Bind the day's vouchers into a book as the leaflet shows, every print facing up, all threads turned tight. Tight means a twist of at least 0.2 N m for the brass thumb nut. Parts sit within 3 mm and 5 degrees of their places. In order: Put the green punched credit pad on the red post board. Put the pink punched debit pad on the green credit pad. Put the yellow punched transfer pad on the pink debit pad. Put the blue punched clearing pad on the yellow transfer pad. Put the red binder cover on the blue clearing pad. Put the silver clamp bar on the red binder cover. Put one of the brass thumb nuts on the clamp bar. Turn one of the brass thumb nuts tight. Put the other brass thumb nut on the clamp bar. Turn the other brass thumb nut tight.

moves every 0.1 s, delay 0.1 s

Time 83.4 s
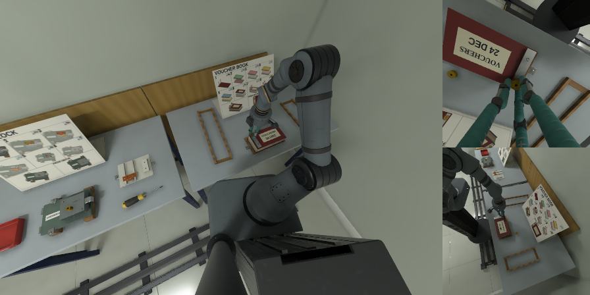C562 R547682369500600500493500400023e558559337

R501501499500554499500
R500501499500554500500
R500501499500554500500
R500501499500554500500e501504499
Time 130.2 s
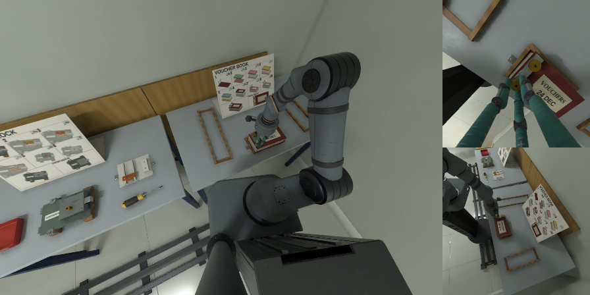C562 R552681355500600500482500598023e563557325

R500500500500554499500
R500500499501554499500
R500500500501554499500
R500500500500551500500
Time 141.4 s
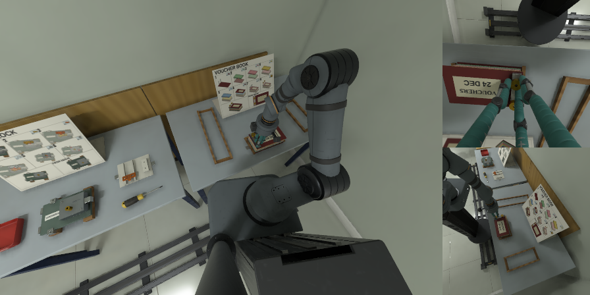C562 R552682355500600500456500410023e562556327

R500500500501554500500
R500500500501555500500
R500500500500555499500
R500500500500554499500
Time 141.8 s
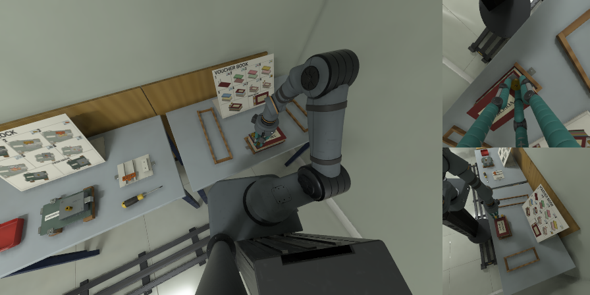C562 R552682355500600500404500472023e562557327

R500500500500554500500
R500500500501555500500
R500500500501554499500
R500500500501554499500
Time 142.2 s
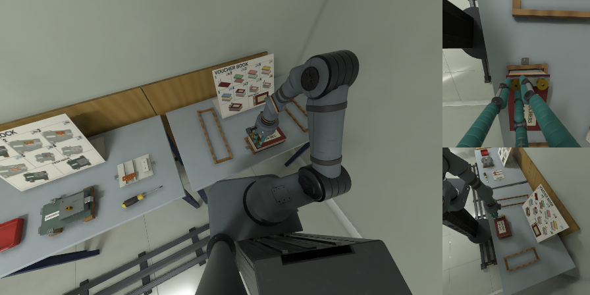C562 R552682355500600500415500553023e562557327

R500500500500554500500e503507487
R500500500500554500500
R500500500501554499500
R500500500501554499500
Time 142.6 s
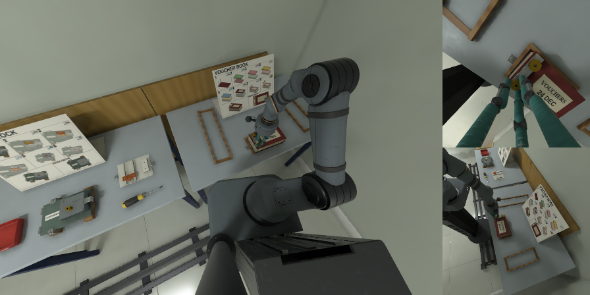C562 R552682355500600500482500598023e563560324

R500500500501554499500
R500500500501554499500
R500500500500555500500
R500500501500551500500e502504493
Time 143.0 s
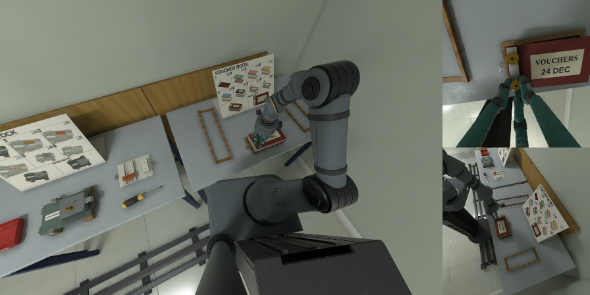C562 R552682355500600500561500579023e563560323

R500500501500531500500
hold
hold
R500500501500500500500
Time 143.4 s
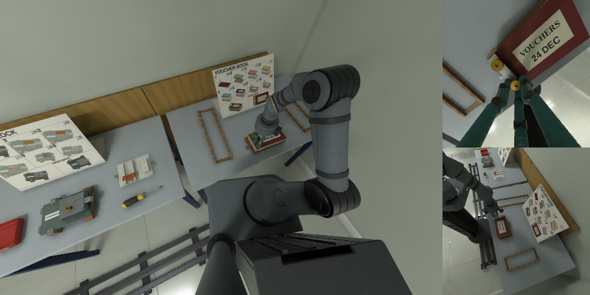C562 R552682355500600500591500541023e564561321

hold
R500500501500496500510
R500500501500477500500
R500500501500456500500
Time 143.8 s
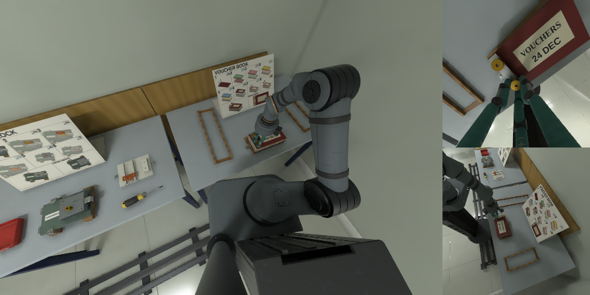C562 R552682355500600500588500548025e564561321

R500500499500447500500
R500500499500446500500
R500500500500446500500
R500500500499445500500
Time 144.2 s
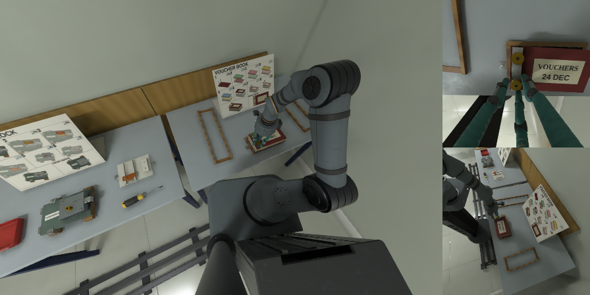C562 R552682355500600501527499596034e563560323

R500500500499445500500
R500500500499446500500
R500500500500446501500e500501502
R500500500500446501500
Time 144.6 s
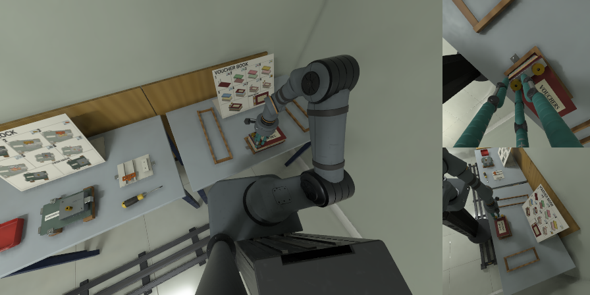C562 R552682355500600500446500584034e563558325

R500500499500446500500
R500500500499446500500
R500500500499446500500
R500500500500446501500e501499501
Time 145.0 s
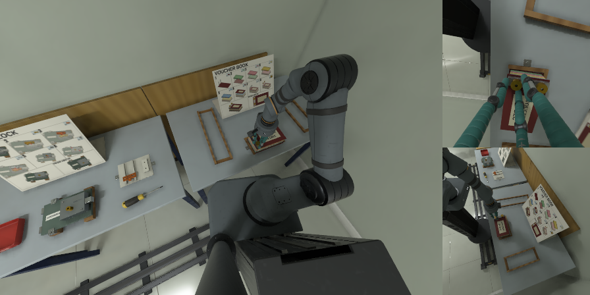C562 R552683355500600500401500517034e562558326

R500500500500445501500
R500500500499445500500
R500500500499446500500
R500500500500446500500
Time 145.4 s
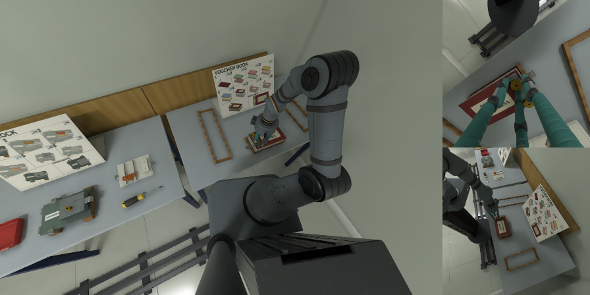C562 R552682355500600500422500438034e562557327

R500500500500446500500
R500500500500446500500e500501501
R500500500499446500500
R500500499499445500500
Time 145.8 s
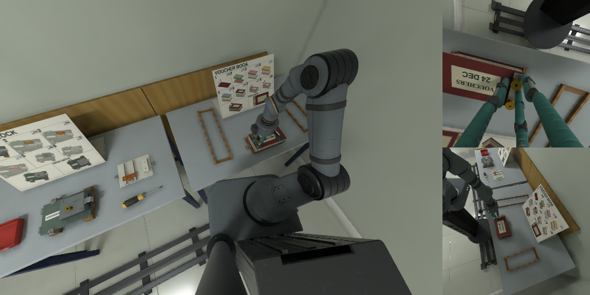C562 R552682355500600500493500400034e562557328

R500500500500445500500
R500500501500446500500
R500500500500446500500
R500500500500446501500e502500498
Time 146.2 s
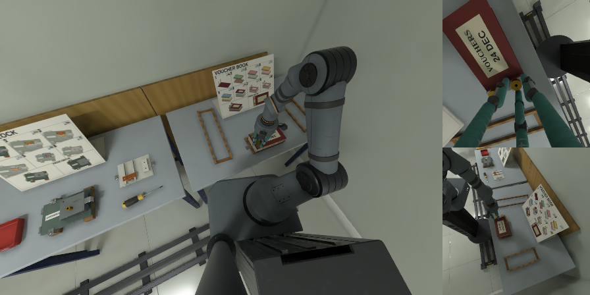C562 R552682355500600500570500429034e561556329

R500500500499446500500
R500500500499449500483
R499500500500469500500
R500500500500494500480
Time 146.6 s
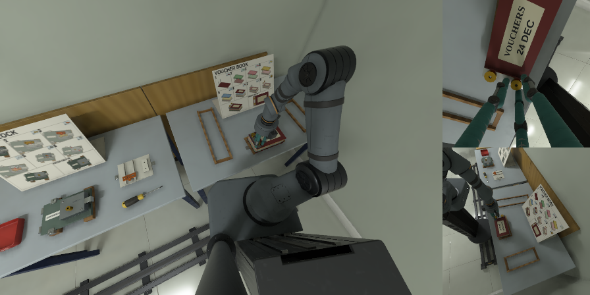C562 R552682355500600500600500497031e561556329

R501500500500522500500
R500500499500543500500
R500500499500551500500
R500500499500552499500e501502496
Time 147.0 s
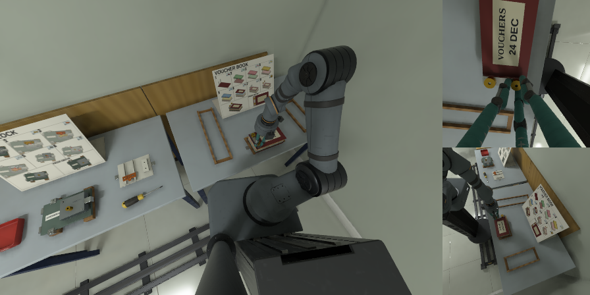C562 R552682355500600500591500458024e561556329

R500500500500553499500
R500500500501552500500
R499500500501552500500
R499500500500552499500
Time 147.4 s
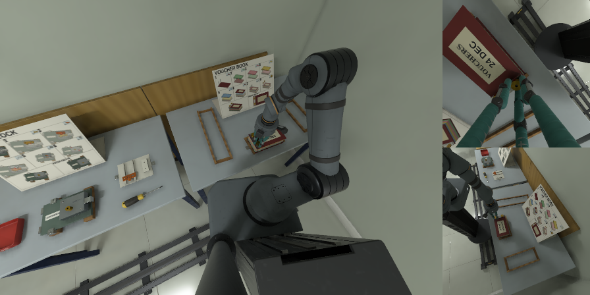C562 R552682355500600500533500406023e562557328

R499500500500552500500
R499500500500552500500
R499500500500552500500
R499500500501552499500e502502495
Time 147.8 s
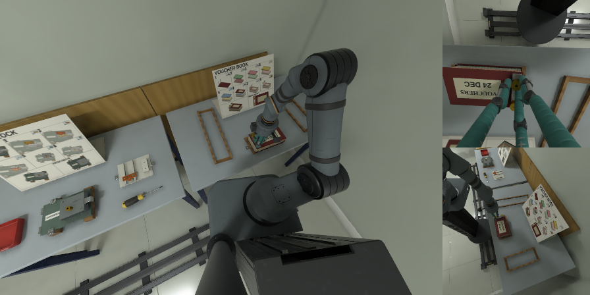C562 R552682355500600500455500411023e562557328

R499500500500552499500
R500500500500552500500
R500500501501552500500
R500500501501552500500
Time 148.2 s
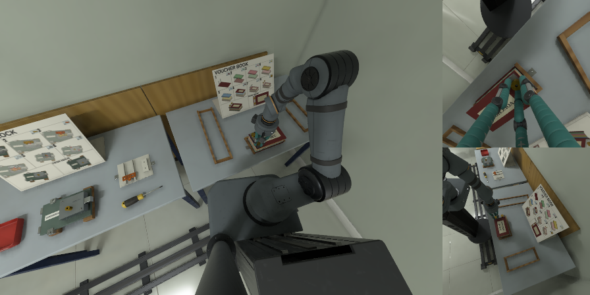C562 R552682355500600500405500470023e562557327

R500500501501552499500
R500500501501552499500
R500500501501553500500
R500500501501553500500
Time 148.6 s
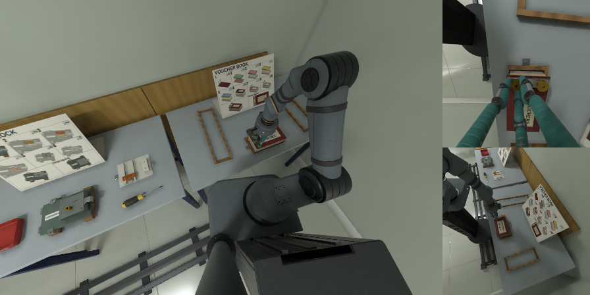C562 R552682355500600500412500547023e562557327

R500500501501553499500
R500500501501553499500
R501500501500553500500
R501500500500554500500e503507489
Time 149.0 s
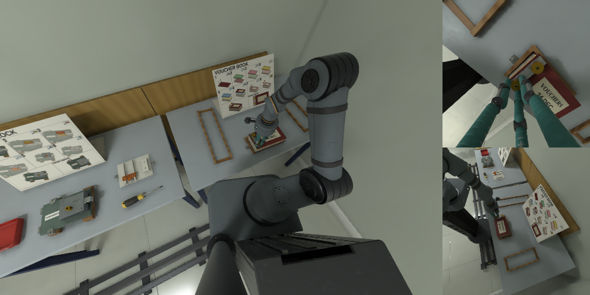C562 R552682355500600500472500596023e562558326

R501500500501554499500
R501500500501554499500
R501500500500554499500
R501500500500551500500
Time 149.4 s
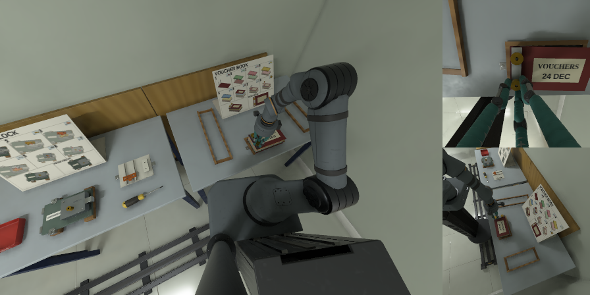C562 R552683355500600500549500587023e563561323

R500500500500532500500
R500500500500513500500
hold
hold
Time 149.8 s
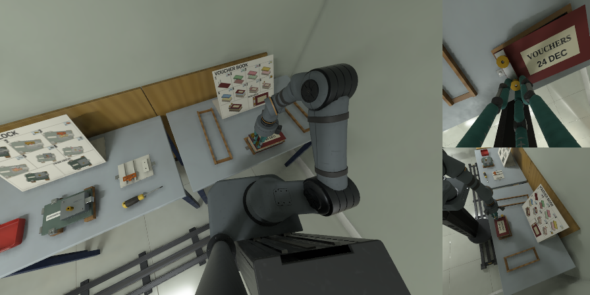C562 R552683355500600500578500563023e563562322

R500500500500514500500
R500500500500525500500
R500500500500520499500
hold
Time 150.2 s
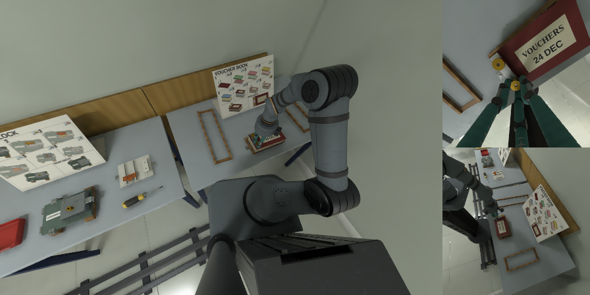C562 R552683355500600500589500546023e563562322

R500500500500504500500
hold
hold
R500500501500501500521
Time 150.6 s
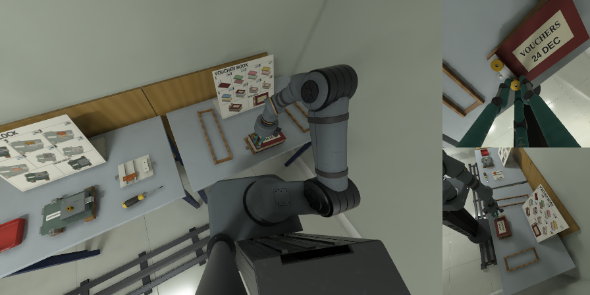C562 R552683355500600500591500542023e563562322

hold
hold
hold
hold
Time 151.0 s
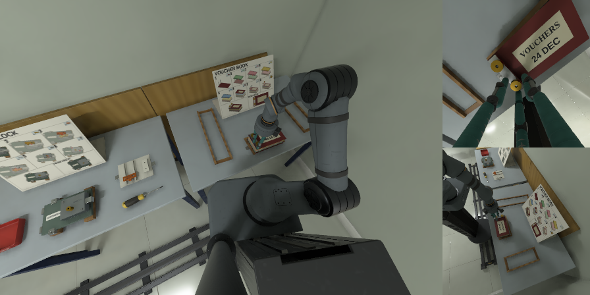C562 R552683355500600500591500541041e563562322

hold
R500497500
R500483500
R500470502501499500514e505484483
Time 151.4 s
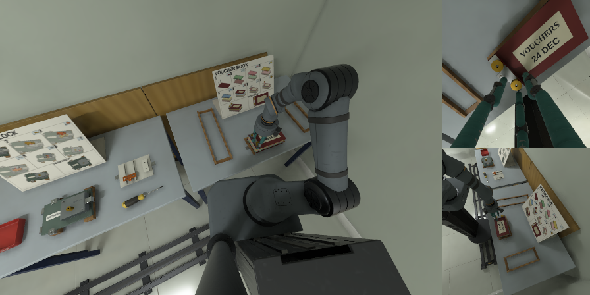C562 R552682355500600500591500541044e563561322

R501466508504496501500e508483478
R502469514507493502527
R503475517509492502500
R503481517509492501528
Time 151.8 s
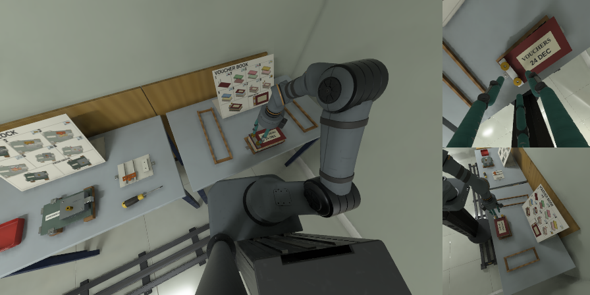C562 R553667359498600508588498548063e566553313

R502483517509492501500
R502483518509492501524
R503483518510492500500
R502482518510493500516
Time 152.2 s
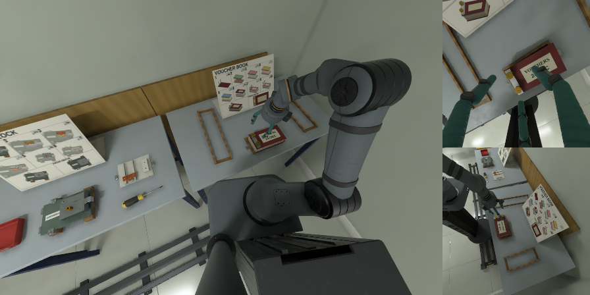C562 R554659367494597522581492558098e569550308

R501484515509493500500
R502487513507494499500
R501493508504497499500
hold
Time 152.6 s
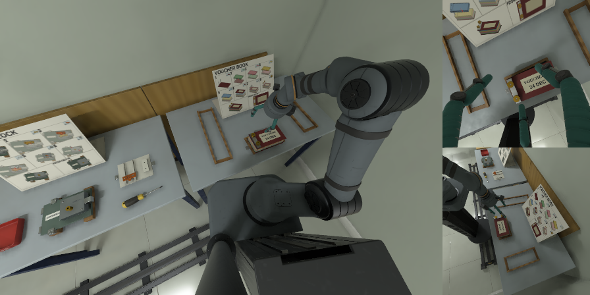C562 R554652373493594533576484564110e571548303

hold
hold
hold
hold
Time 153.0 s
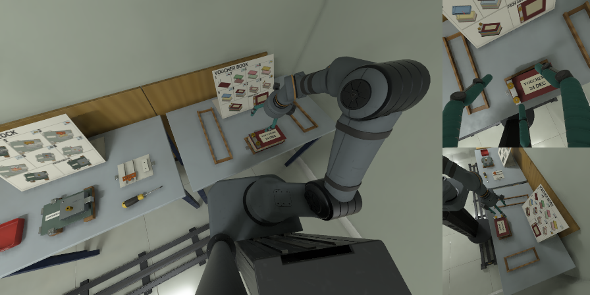C562 R554652373493594533575483564109e571547303

hold
hold
hold
hold
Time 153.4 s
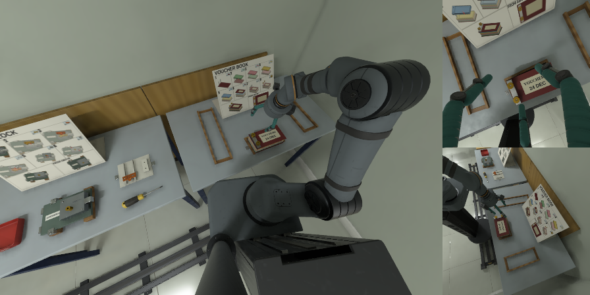C562 R554652373493594533575483563110e571548303

done
